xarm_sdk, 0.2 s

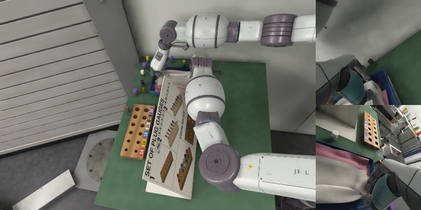R 927 -94 49, 20 -27 -94, 21 95 -23, 14, tips 22 43 152, 30 76 154, 6 77 154. L 745 -156 49, 19 -2 -98, -46 88 -11, 14, tips 22 -42 152, 30 -76 154, 6 -77 154. Base. Camera 423 521 945, 38 -39 -84, -84 -52 -14
right.set_servo_cartesian([926.6, -94.0, 49.4, -166.4, 14.4, 171.0])
right.set_gripper_position(98)
right.move_thumb(21.6, 42.6, 152.0)
right.move_index(29.7, 76.1, 154.0)
right.move_middle(5.5, 77.4, 154.1)
left.set_servo_cartesian([745.1, -156.3, 48.5, -173.6, 8.8, -151.1])
left.set_gripper_position(99)
left.move_thumb(21.6, -42.4, 152.3)
left.move_index(30.0, -75.7, 153.9)
left.move_middle(5.7, -77.5, 154.0)
base.move(0.0, 0.0, 0.0)

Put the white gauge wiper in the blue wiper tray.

right.set_servo_cartesian([926.6, -93.2, 48.6, -166.3, 14.9, 170.6])
right.set_gripper_position(266)
right.move_thumb(21.7, 29.3, 153.1)
right.move_index(29.6, 86.4, 154.5)
right.move_middle(5.9, 85.9, 154.5)
left.set_servo_cartesian([744.9, -156.2, 47.1, -173.6, 8.8, -151.1])
left.set_gripper_position(267)
left.move_thumb(21.2, -29.2, 153.4)
left.move_index(30.1, -86.6, 154.4)
left.move_middle(5.7, -86.6, 154.5)
base.move(-0.1, 0.0, 0.0)
